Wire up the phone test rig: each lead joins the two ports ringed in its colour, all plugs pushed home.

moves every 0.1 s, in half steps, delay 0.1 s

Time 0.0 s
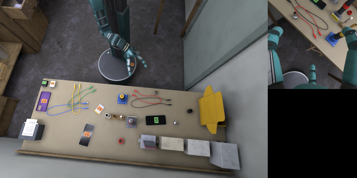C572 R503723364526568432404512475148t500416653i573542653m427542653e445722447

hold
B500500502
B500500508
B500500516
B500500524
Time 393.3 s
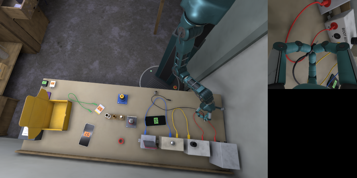C572 R630751272500571429412466466009t500487636i510506636m488507635e587728362

R442514434496522500500i500499500m505494496
R446514434496520500500i499498499m506494494
R460516441496514500500i500498500m505494495
R474518451t500506496i499498499m506493494
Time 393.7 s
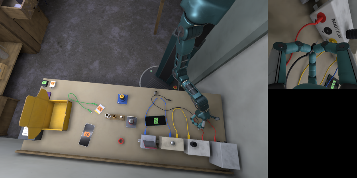C572 R617754258490569428408466480009t500487636i510505636m488507636e587726356

R485518465498502500500i498497499m507493494
R493512478i499498499m506493494
R500508490t500505496i501499500m505494495
Ri501499500m505494495
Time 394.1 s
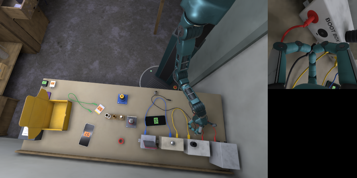C572 R613757249487568428408465484008t500487636i509505636m488507635e586724351

Ri501499501m505494496
Ri501499501m505494496
R500498500t500505497i501499501m505494496
R500496494500498500500i501499500m505494495
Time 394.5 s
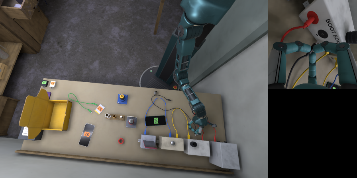C572 R613758249487568428408465484009t500487636i509505636m488507636e586724350

R500494486500496500500i500499500m505494495
R499494480502492500500i500499500m505494495
R499494478502492500500i500499500m505494495
R499494482500494500500i500499500m505494495
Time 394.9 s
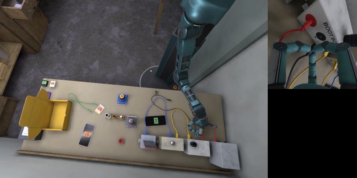C572 R613757246490568428408465481009t500487636i510506636m488507636e587723348

R498498488500496502500i500499500m505494495
R498500492i500499500m505494495
R498502494i500499500m505494495
R498506496i501499500m505494495
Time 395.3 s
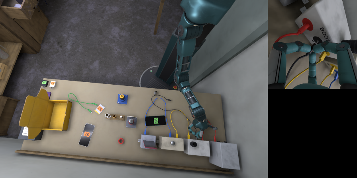C572 R613756243491568427409465478009t500487636i510506636m488507636e587721344

R498504498i501499500m505494495
R498502498i501499500m505494495
R498500494i501499500m505494495
R500498490i501499500m505494495
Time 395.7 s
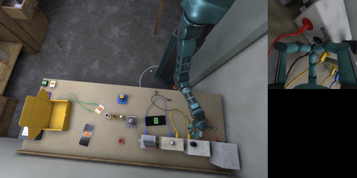C572 R613757243491568427409465477009t500487636i510506635m488507636e586721344

R500498488t500505496i499498500m506494495
Rt500506496i498497500m506493495
Ri497497499m507493494
Ri498497499m507493493
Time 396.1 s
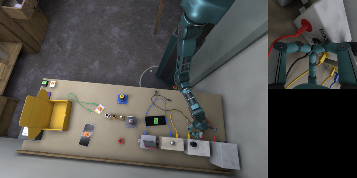C572 R613757242492568427409465477009t500487636i510506635m488507635e587720343

Ri500498500m506493494
Rt500504497i502500502m504494496
Rt500505496i502499501m505494495
Ri502500501m505494495
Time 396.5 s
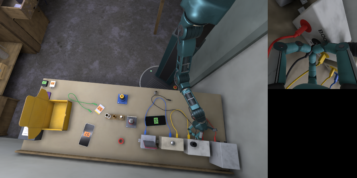C572 R613757241491568427409465478008t500487636i508505635m488507636e587720343

Rt500505497i502500501m505494495
Ri501499501m506494495
Rt500506496i500499500m506493494
Ri499498500m507493494
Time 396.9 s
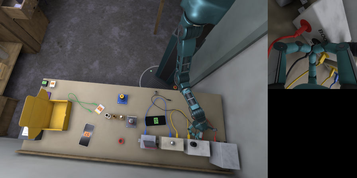C572 R613757241491568427409465478008t500487636i509505635m488507635e587720343

Ri499498499m507492493
Rt500505497i502500501m505494496
Ri502500501m505494496
Ri502500501m505494495
R500500500t500505496i501499500m506493494
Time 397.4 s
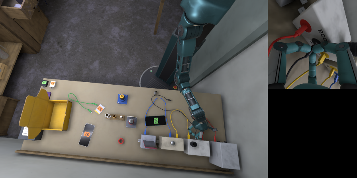C572 R613757241491568427409465478008t500487636i509505635m488507636e587720343

R502498502t500506496i500499500m507493494
R502496504t500505496i501499500m506493494
R502496504t500503498i498499498m503496497
Rt500502499i499500499m503497498
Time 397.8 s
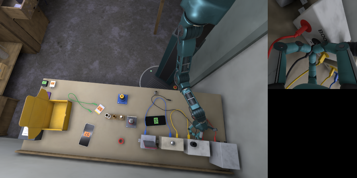C572 R613756242491568427409465478008t500487636i509505635m488507636e587720343

R500500502m503497498
Rm503497498
Ri501501500m503496497
Rm503496497
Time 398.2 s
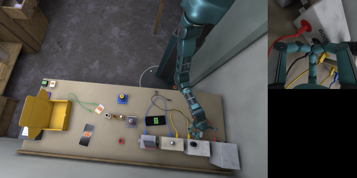C572 R613756242491568427409465478008t500487636i508504634m488507636e587720343

R500500500500500506500i500500499m503497497
R502502500503496516500m503497497
R502502502503494524500i499500500m503497497
R502502500501492526500m503497497
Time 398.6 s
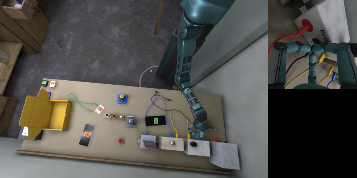C572 R613756242488568428413458476008t500487636i508505634m488507636e588720343

R502502500501494522500m503497497
R500502500502498512500m503497497
R498502500m503497497
R496502498500500500500m503497497
